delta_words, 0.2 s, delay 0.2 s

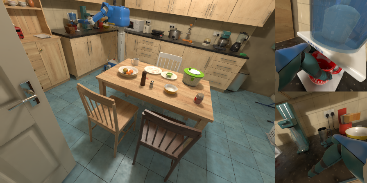R -727 354 3048, -66 56 -50, -60 0 80, 96, tips 15 -12 123, 21 106 124, 4 106 125. L -1233 431 2646, -23 62 75, 96 0 29, 75, tips 16 -2 125, 21 -91 126, 4 -94 126. Base. Camera 525, 7 58 81, 99 -12 0

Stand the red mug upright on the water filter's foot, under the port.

R right 1 L left 3 down 7 away 2 tipaway 0 close 15t501473498i499514500m501508500 B500500500
